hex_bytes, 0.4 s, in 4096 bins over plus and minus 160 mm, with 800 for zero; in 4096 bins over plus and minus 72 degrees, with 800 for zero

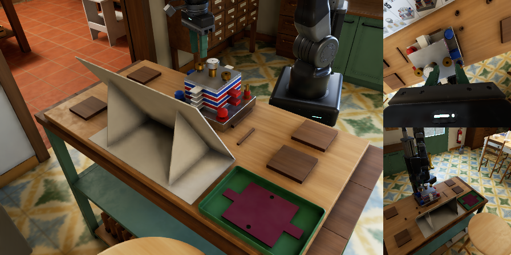R -2 428 924, 0 100 0, -54 0 84, 39. Base. Camera 645, -4 62 78, 100 6 0

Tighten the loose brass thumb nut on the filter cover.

7FF7FE7FF7FD7FC28CA55800800800
